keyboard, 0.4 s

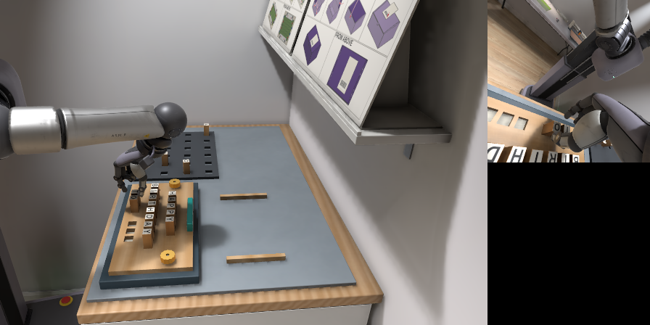R -234 458 725, 0 100 0, -94 0 35, 17, tips 13 18 105, 12 60 105, 6 37 63, -8 34 56. Base. Camera 552, 1 47 88, 100 -3 0

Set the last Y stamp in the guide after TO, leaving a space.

> a2 w3 e17 x1
